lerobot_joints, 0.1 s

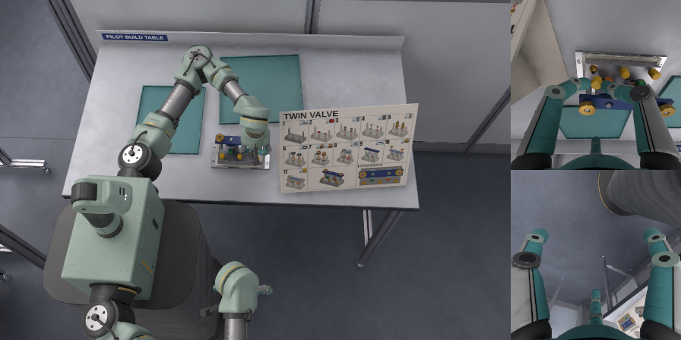R joints 105 37 -77 126 -110 124 139, 356 -140 185, 0 0 -100, 0 100 0, 142, tips 0 -82 147, 71 41 147, -71 41 147. L joints 100 73 -89 127 -133 130 -139, 359 382 100, -1 14 -99, -83 -56 -7, 83, tips 0 17 146, 18 -7 148, -97 -56 127. Torso joints 330. Base. Camera 431 -375 1436, -5 45 -89, 100 6 -2
{"right_j1.pos": 105.5, "right_j2.pos": 37.1, "right_j3.pos": -77.3, "right_j4.pos": 126.2, "right_j5.pos": -110.2, "right_j6.pos": 124.3, "right_j7.pos": 139.1, "right_grip.pos": 100, "right_thumb_x.pos": 0.0, "right_thumb_y.pos": -81.8, "right_thumb_z.pos": 146.7, "right_index_x.pos": 70.7, "right_index_y.pos": 40.8, "right_index_z.pos": 146.7, "right_middle_x.pos": -70.7, "right_middle_y.pos": 40.8, "right_middle_z.pos": 146.7, "left_j1.pos": 100.3, "left_j2.pos": 72.7, "left_j3.pos": -89.2, "left_j4.pos": 127.1, "left_j5.pos": -132.6, "left_j6.pos": 130.3, "left_j7.pos": -138.8, "left_grip.pos": 58, "left_thumb_x.pos": 0.0, "left_thumb_y.pos": 17.2, "left_thumb_z.pos": 145.7, "left_index_x.pos": 17.8, "left_index_y.pos": -6.9, "left_index_z.pos": 147.9, "left_middle_x.pos": -97.1, "left_middle_y.pos": -55.9, "left_middle_z.pos": 127.2, "t1.pos": 330.3, "forward.pos": 0.0, "left.pos": 0.0, "turn_left.pos": 0.0}

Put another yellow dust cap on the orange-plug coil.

{"right_j1.pos": 105.5, "right_j2.pos": 37.1, "right_j3.pos": -77.3, "right_j4.pos": 126.2, "right_j5.pos": -110.2, "right_j6.pos": 124.3, "right_j7.pos": 139.1, "right_grip.pos": 100, "right_thumb_x.pos": 0.0, "right_thumb_y.pos": -81.8, "right_thumb_z.pos": 146.7, "right_index_x.pos": 70.7, "right_index_y.pos": 40.8, "right_index_z.pos": 146.8, "right_middle_x.pos": -70.7, "right_middle_y.pos": 40.8, "right_middle_z.pos": 146.8, "left_j1.pos": 97.9, "left_j2.pos": 72.7, "left_j3.pos": -89.3, "left_j4.pos": 126.8, "left_j5.pos": -132.8, "left_j6.pos": 127.3, "left_j7.pos": -137.4, "left_grip.pos": 57, "left_thumb_x.pos": 0.0, "left_thumb_y.pos": 16.7, "left_thumb_z.pos": 145.5, "left_index_x.pos": 16.3, "left_index_y.pos": -5.9, "left_index_z.pos": 147.3, "left_middle_x.pos": -98.2, "left_middle_y.pos": -56.4, "left_middle_z.pos": 126.7, "t1.pos": 330.3, "forward.pos": -0.1, "left.pos": 0.0, "turn_left.pos": 0.0}
